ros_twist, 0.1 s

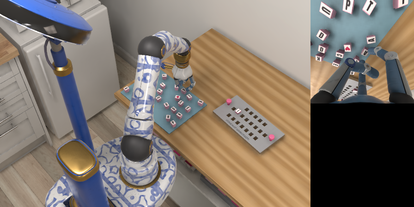R 508 234 58, 0 0 -100, 100 0 0, 36, tips 0 29 102, 22 12 147, -22 12 147. Base. Camera -415 -717 1513, 40 50 -76, 75 -66 -5

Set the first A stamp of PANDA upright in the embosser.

twist: {linear: {x: 0.000, y: 0.003, z: -0.013}, angular: {x: 0.00, y: 0.00, z: 0.00}}
gripper: {position: 0.036}
thumb: {thumb_x: 0.000, thumb_y: 0.000, thumb_z: 0.000}
index: {index_x: 0.000, index_y: 0.000, index_z: 0.000}
middle: {middle_x: 0.000, middle_y: 0.000, middle_z: 0.000}
cmd_vel: {linear: {x: 0.000, y: 0.000}, angular: {z: 0.00}}
